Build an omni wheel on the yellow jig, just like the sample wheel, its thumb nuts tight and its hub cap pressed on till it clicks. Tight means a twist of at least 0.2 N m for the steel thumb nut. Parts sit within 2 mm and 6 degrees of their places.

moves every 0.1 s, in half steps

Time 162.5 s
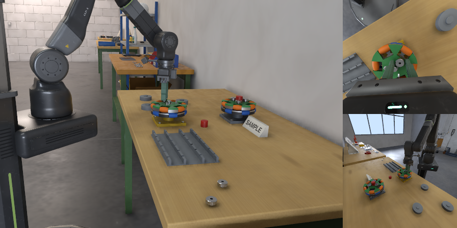C516 R500575565500600500513500599032e444444552

hold
hold
R498498500500500498500
R498498500500508498493
R498498500500546500504
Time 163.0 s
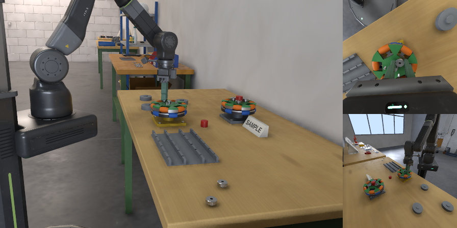C516 R500575565500600500515500599024e444444552

R498498500500588500500
R498498500500608500500
R498498500500610500500
R498498500500610500500
R498498500500612500500
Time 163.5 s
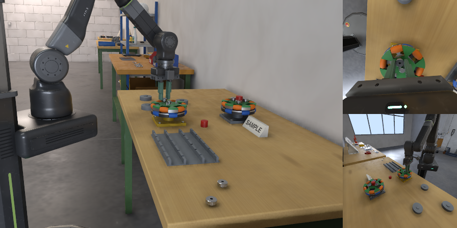C516 R500575565500600500589500546024e444444552

R498498500500612500500
R498498500500610500500
R498498500500610500500
R498498500500612500500
R500498500500612500500
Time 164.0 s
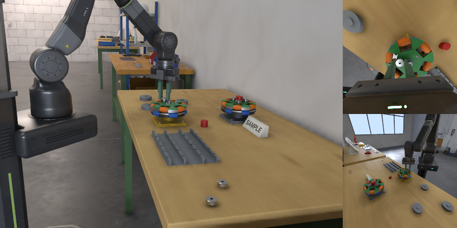C516 R500575565500600500584500446024e444444552

R500498500500612500500
R500498500500610500500
R500498500500610500500
R500498500498612500500
R500498500498612498500
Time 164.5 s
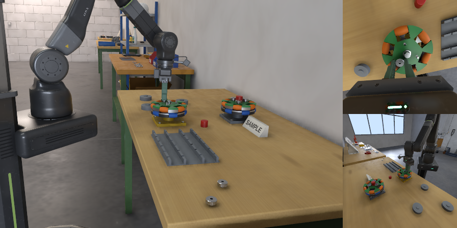C516 R500575565499600500495500400024e444444553

R500498498500610498500
R500498498500610498500
R500498498500612500500
R500498498500612498500
R500498498500610498500
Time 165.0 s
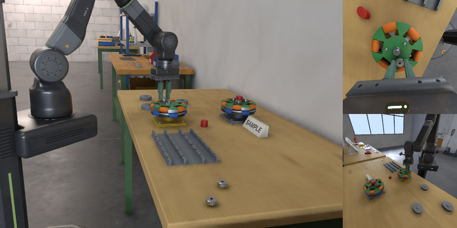C516 R500575565500600500411500455024e444444553

R498498498500610500500
R498498498500612500500
R498498498498612500500
R498498498498610500500
R498498498500602500515
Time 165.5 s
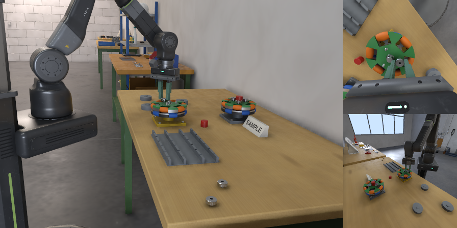C516 R500575565500600500416500554024e444444553

R498498498500566498508
hold
hold
hold
hold
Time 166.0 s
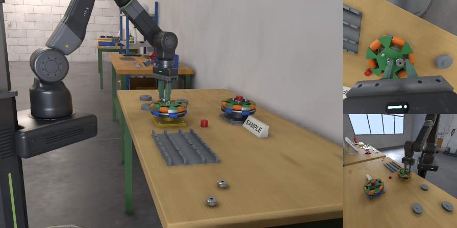C516 R500575565500600500435500576032e444444552

hold
hold
R498498500500454500500
R498498500500408500500
R498498500500390500500
R498498500500390500500
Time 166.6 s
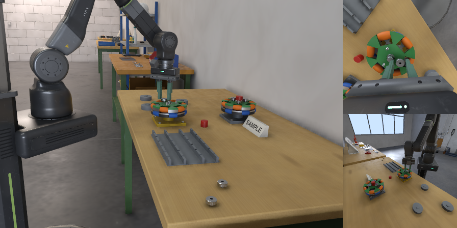C516 R500575565500600500405500531032e443444552

R498498500500390500500
R498498500500388500500
R498500500500388500500
R498500500500390500500
R496498499500390500500
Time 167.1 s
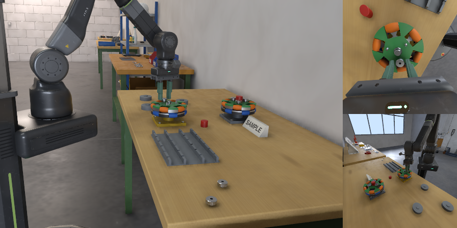C516 R500575565500600500426500433032e444444552

R496498499500388500500
R498498500500388500500
R498500500500390500500
R498500500498390500500
R498498500498390500500
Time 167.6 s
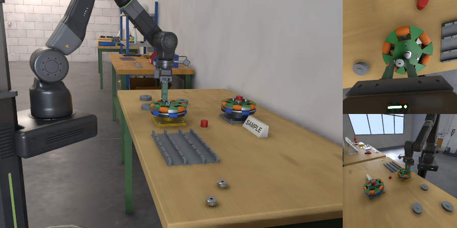C516 R500575565500600500521500402032e443444553

R498498500500390500500
R498498500500388500500
R498498500500388500500
R498498500500390500500
R498500500500390500500
